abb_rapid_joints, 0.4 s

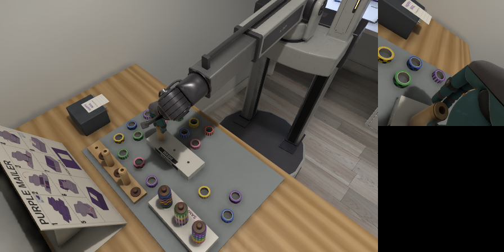R joints 3 87 205 -35 -101 108, 701 -142 111, -1 0 -100, -40 -92 0, 23, tips 14 28 122, 24 66 123, 6 65 123, -8 28 65, -17 31 57. Torso joints 701. Base. Camera 1087 303 805, -49 -41 -77, -62 78 -1
MoveAbsJ [2.9,87.5,205.3,-34.9,-100.5,108.0], vmax, fine, tool0;
g_MoveTo 22.8;
Set_thumb [13.8,27.7,122.1];
Set_index [23.7,66.0,123.0];
Set_middle [6.4,65.1,122.9];
Set_ring [-8.1,28.5,65.5];
Set_little [-17.0,30.9,56.9];
Set_torso [700.9];
Set_base [0.0,0.0,0.0];

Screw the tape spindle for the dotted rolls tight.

MoveAbsJ [5.5,87.1,104.7,-31.6,-66.8,60.7], vmax, fine, tool0;
g_MoveTo 26.4;
Set_thumb [14.7,26.7,122.1];
Set_index [23.7,67.5,122.9];
Set_middle [6.4,67.4,122.8];
Set_ring [-8.1,29.5,71.0];
Set_little [-17.0,30.9,62.5];
Set_base [-0.1,0.1,0.0];
